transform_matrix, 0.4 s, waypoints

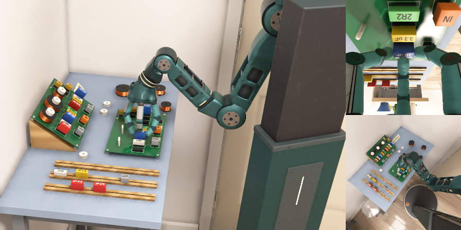R 195 357 56, -34 16 -93, -79 -59 19, 24, tips 0 -28 152, 25 14 152, 4 -2 138. Base. Camera -1089 795 949, 79 -33 -52, -35 -93 7
matrix: 0.518 -0.786 -0.339 0.195 -0.792 -0.590 0.158 0.357 -0.324 0.187 -0.927 0.056; gripper: 0.024; thumb: 0.000 -0.028 0.152; index: 0.025 0.014 0.152; middle: 0.004 -0.002 0.138
base: 0.000 0.000 0.000

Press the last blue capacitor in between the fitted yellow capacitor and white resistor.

matrix: 0.518 -0.785 -0.339 0.196 -0.792 -0.590 0.156 0.356 -0.323 0.187 -0.928 0.065; gripper: 0.046; thumb: 0.000 -0.033 0.152; index: 0.030 0.017 0.152; middle: -0.024 0.014 0.151
